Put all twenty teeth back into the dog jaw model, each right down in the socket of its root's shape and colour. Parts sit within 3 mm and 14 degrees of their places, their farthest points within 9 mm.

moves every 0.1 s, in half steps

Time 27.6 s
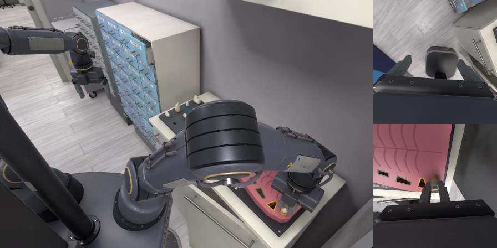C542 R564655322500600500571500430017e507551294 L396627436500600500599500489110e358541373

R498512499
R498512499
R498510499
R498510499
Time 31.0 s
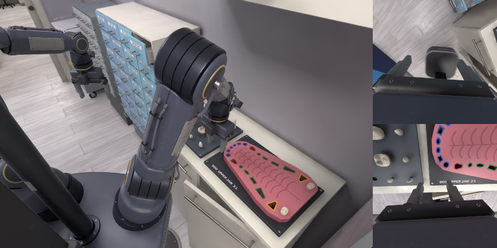C542 R518647383500600499563499422054e497538326 L396627436500600500599500489110e358541373

R462510612502506501500
R468514607
R472518602502504501500e479514607
R476522589502504501500
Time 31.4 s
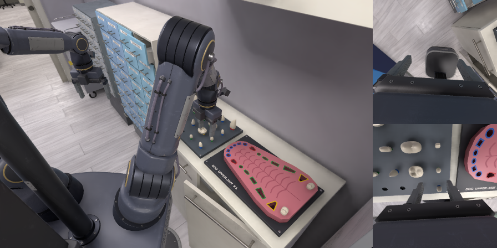C542 R511650405500600499560500420054e494540349 L396627436500600500599500489110e357541373

R483528575503504499500
R491538546
R496542520502502501500
R499534504
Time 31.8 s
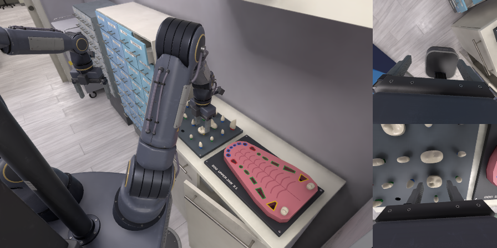C542 R508658416500600500558500419054e492544362 L396627436500600500599500489110e357541373

R500524500
R501512498
hold
hold
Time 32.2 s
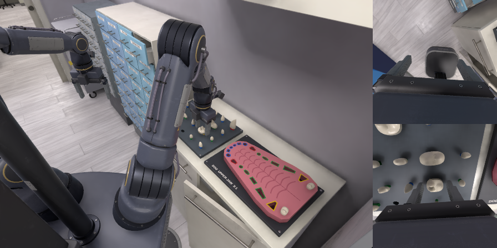C542 R508662416500600500558500419054e492545365 L396627436500600500599500489110e357541373

hold
R498498499500500500460
R498498499500500500460
R499498497500500500460
hold
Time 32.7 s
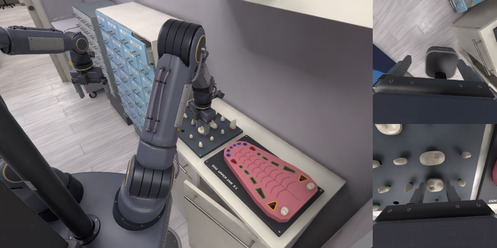C542 R508661416500600500558500419040e492545365 L396627436500600500599500489110e357541373

R501498498501500498460
R500500500501500498490
R498500499500500500490
R499500497500500500490
hold
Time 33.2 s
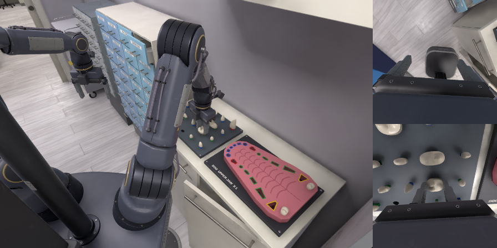C542 R508661416500600500558500419038e492545365 L396627436500600500599500489110e357541373

hold
hold
hold
R498484499
R501470498
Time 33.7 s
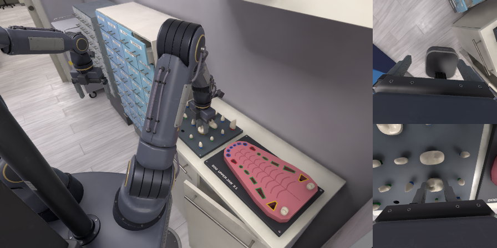C542 R508660416500600500558500419037e492545364 L396627436500600500599500489110e357541373

R507458492500506500500
R518456483500516500500
R536460470500526500500
R553464457500534500500
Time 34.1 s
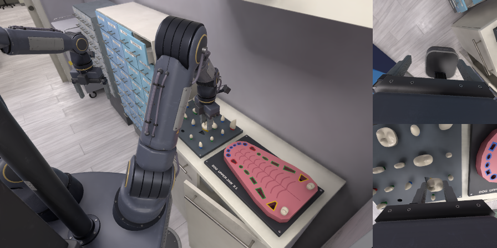C542 R513651412500600500547500412037e493542357 L396627436500600500599500489110e357541373

R567470445500538500500
R574474438500540500500
R577480433500540500500
R577482435500538500500
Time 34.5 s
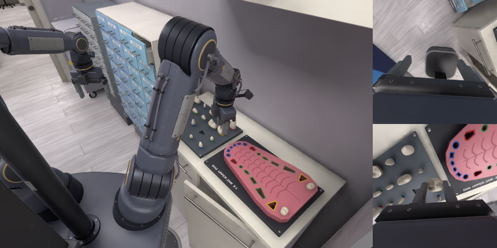C542 R529647399500600501520501402037e496540347 L396627436500600500599500489110e357541373

R579484434498540499500
R577486435498538499500
R577490435500538500500
R577490435500540500500
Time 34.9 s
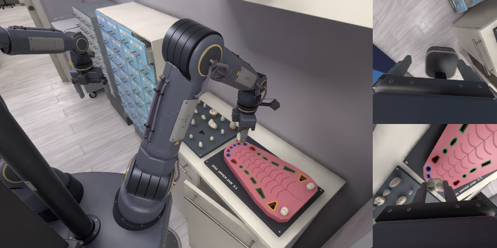C542 R545644386500600500492500400037e498540342 L396627436500600500599500489110e357541373

R579492436501540498500
R579494436501538498500
R577496433500538500500
R577496435500538500500
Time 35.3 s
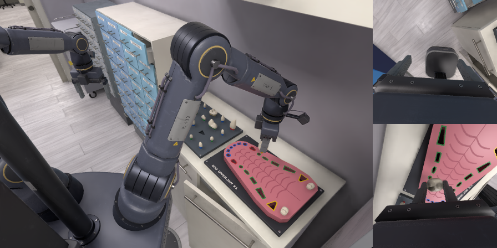C542 R561643373500600500465500406037e501542344 L396627436500600500599500489110e357541373

R577500435500538500500
R577502433498540499500
R577506435499540497500
R574508438501540498500
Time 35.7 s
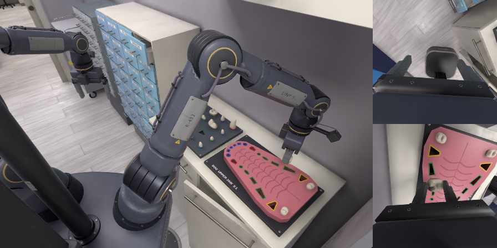C542 R578644360500600500440500420037e509547349 L396627436500600500599500489110e357541373

R563512445501538498500
R551516454500538500500
R536522468500532500500
R524526479501526498500
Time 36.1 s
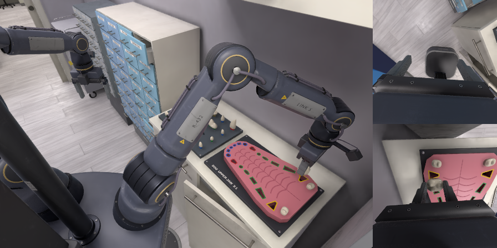C542 R588649351500600500422500438037e517554353 L396627436500600500599500489110e357541373

R512524489501516498500
R502516494
R499508497
hold
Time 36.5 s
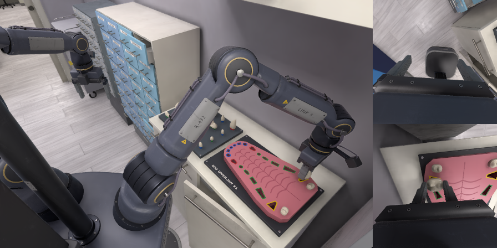C542 R589652350500600500419500442037e520556355 L396627436500600500599500489110e357541373

R498498499
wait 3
R498500499
R499504497
R499508497
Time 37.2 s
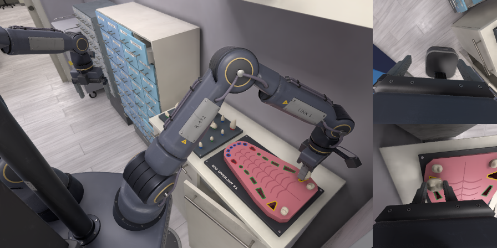C542 R589653350500600500419500442037e520557355 L396627436500600500599500489110e357541373

R498510499
R496510499
R496510499
R498510499
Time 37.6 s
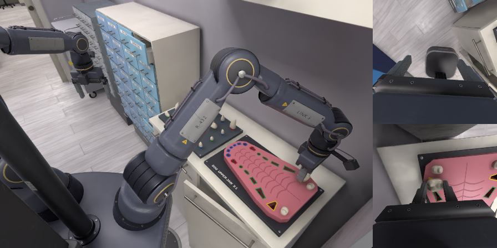C542 R589655350500600500419501442037e521557355 L396627436500600500599500489110e357541373

R499510497
R499510497
R499510497
R496510499
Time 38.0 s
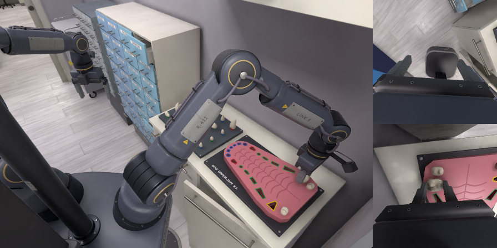C542 R589658350500600500419500442037e522558356 L396627436500600500599500489110e357541373

R496510499
R498510499
R498514499
hold
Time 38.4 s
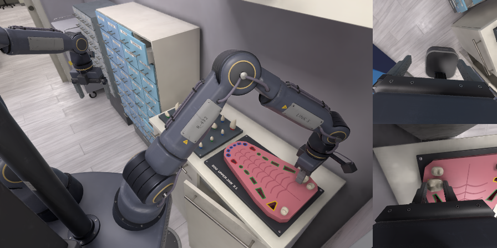C542 R589658350500600500419500442037e522559356 L396627436500600500599500489110e357541373

R498510499
R498506499500500500510
R498502499
R498500499
hold
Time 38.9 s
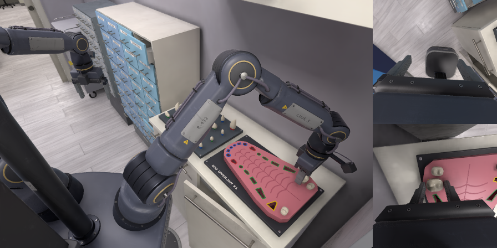C542 R589658350500600500419500442048e522559356 L396627436500600500599500489110e357541373

hold
hold
hold
R499496497
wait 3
R496482499500498500500
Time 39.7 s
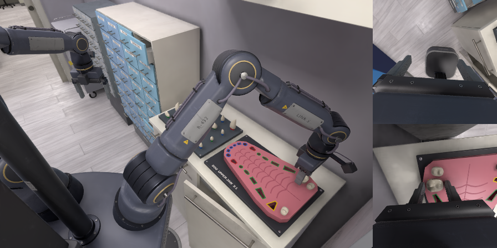C542 R589658350500600500419500442047e522559356 L396627436500600500599500489110e357541373

R494466504500494500500
R482458521500484500500
R468460544500474500506
R452464566500464500500
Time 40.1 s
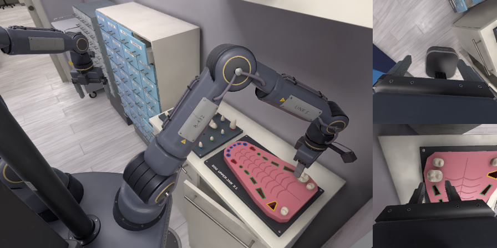C542 R586651355500600500425500433047e517554355 L396627436500600500599500489110e357541373

R442470578500462500500
R436474588500460500500
R436480588500462500500
R435484592500460500500
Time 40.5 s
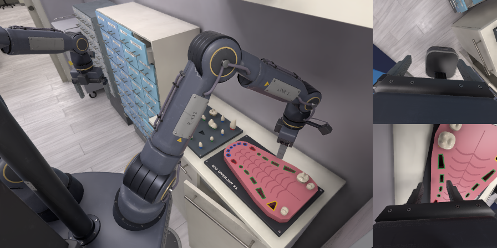C542 R574646373500600500447500415053e508548354 L396627436500600500599500489110e357541373

R436486588500460500500
R436488590500460500500
R433490591500460500500
R434494590500462500500
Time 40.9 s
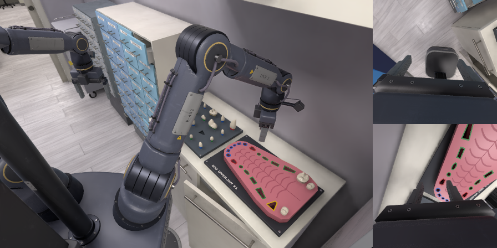C542 R561644392501600500473500404053e503546356 L396627436500600500599500489110e357541373

R434496590500462500500
R435498592502460501500
R435498592502460501500
R435502592500460500500
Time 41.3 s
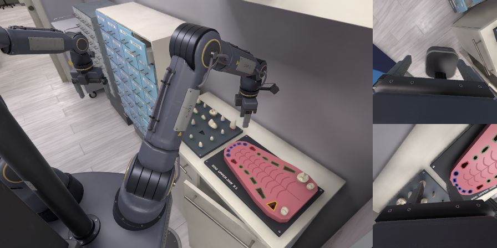C542 R547644411501600500501500400053e499547362 L396627436500600500599500489110e357541373

R436506590500460500500
R436510588499462502500
R436512590502460501500e479528556
R439518587502462501500e478530558
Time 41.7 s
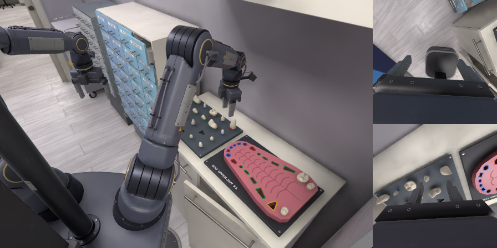C542 R535646430500600500529500404053e496551372 L396627436500600500599500489110e357541373

R440526583500460500500e483536557
R452536568500462500500
R461544552500464500500
R479546531502476501500
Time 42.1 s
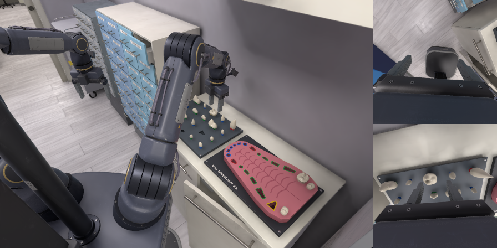C542 R524653445500600499554499416053e493558383 L396627436500600500599500489110e357541373

R490546509502490501500
R498536499
R499524497
R500510500
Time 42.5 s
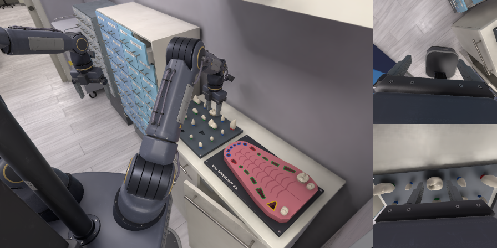C542 R523661447500600500558500419053e494562386 L396627436500600500599500489110e357541373

R499504497
hold
hold
R501498498500498500460
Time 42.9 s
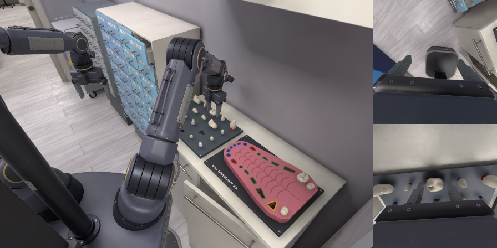C542 R523662447500600500558500419053e494562386 L396627436500600500599500489110e357541373

R501498498500498500460
R498498499500500500460
R498498499501500498460
R499498497501500498461
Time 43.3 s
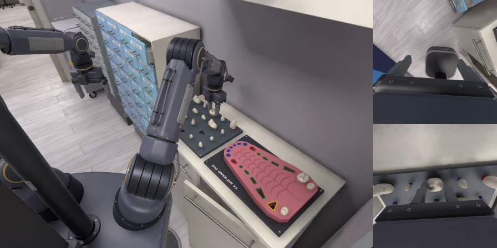C542 R523662447500600500559500419038e494562386 L396627436500600500599500489110e357541373

hold
hold
hold
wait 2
R500480500
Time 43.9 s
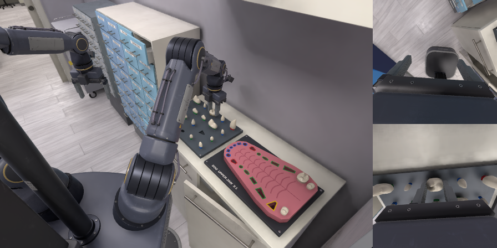C542 R523662447500600500559500419037e494562386 L396627436500600500599500489110e357541373

R501462496
R503446484500490500500
R508442465500480500500
R515446436500472500500
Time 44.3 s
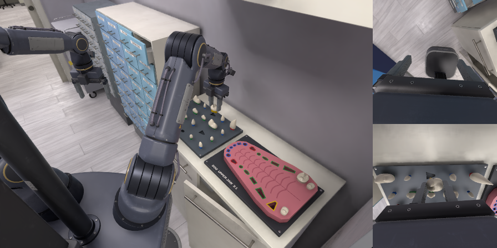C542 R525651442501600500566500425037e494557380 L396627436500600500599500489110e357541373

R523454413500466500500
R531462396499462502500
R530472392497462501500
R532478386498462499500
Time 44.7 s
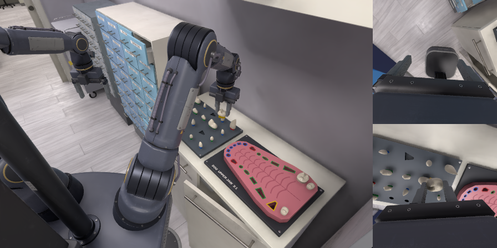C542 R531644421500600500583500445037e498547363 L396627436500600500599500489110e357541373

R531482388498462499500
R532486386500462500500
R531488388500462500500
R531490390498462499500
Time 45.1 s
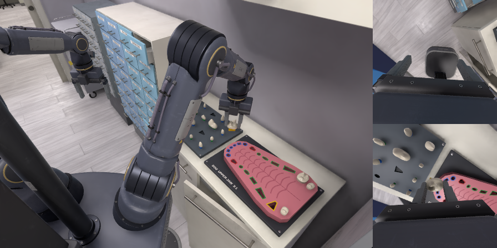C542 R537642398500600501595500470037e500541345 L396627436500600500599500489110e357541373

R531494388498462499500
R532496386498462499500
R531496388500462500500
R531498388500462500500
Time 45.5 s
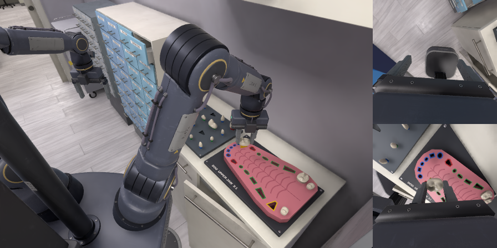C542 R544641375500600500600500497037e498539330 L396627436500600500599500489110e357541373

R532502386500462500500
R529504388498462499500
R531506388498462499500
R532510386498462499500
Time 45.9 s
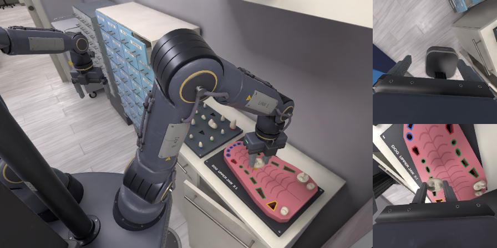C542 R551642352500600500597500523037e495538321 L396627436500600500599500489110e357541373

R531512390500462500500
R528516400500460500500
R525520413499460497500
R519526432499464497500
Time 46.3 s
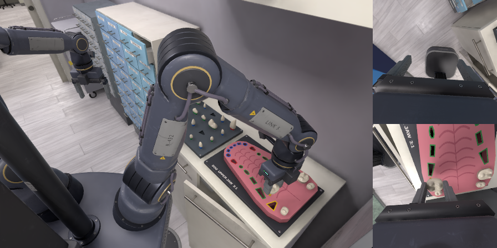C542 R556646332500600500587500549037e496538323 L396627436500600500599500489110e357541373

R512528451500470500500
R506526475500482500500
R501522490
R497512497
